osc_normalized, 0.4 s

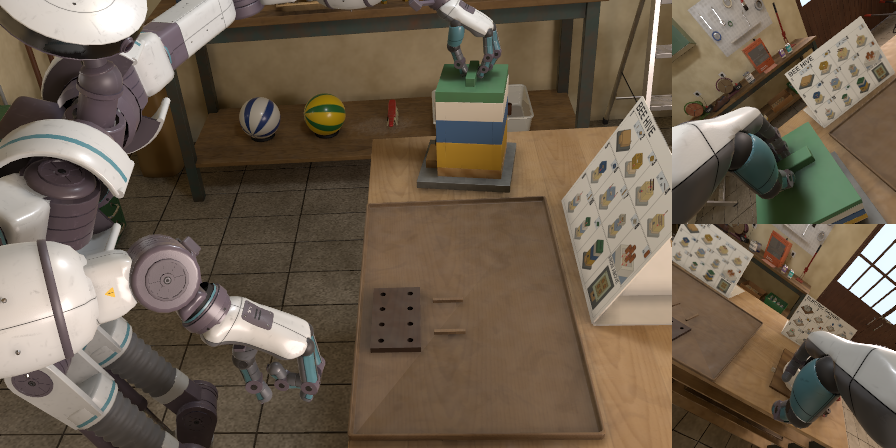R 396 -499 281, -1 0 -100, 99 -13 -1, 21, tips 21 29 153, 23 86 155, 9 55 93. L 823 459 274, 1 -1 -100, -96 28 -1, 16, tips 23 -39 153, 31 -75 155, 6 -76 154. Base. Camera 516 -1236 1054, -3 82 -57, 99 -4 -10

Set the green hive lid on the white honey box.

[0.000, 0.000, 0.000, 0.000, 0.000, 0.000, 0.65, 0.000, 0.000, 0.000, 0.000, 0.000, 0.000, 0.000, 0.000, 0.000, 0.003, 0.002, -0.014, 0.000, 0.000, 0.000, 0.72, -0.027, 0.163, 0.056, 0.007, -0.122, 0.043, -0.001, -0.051, 0.019, 0.000, 0.000, 0.000]
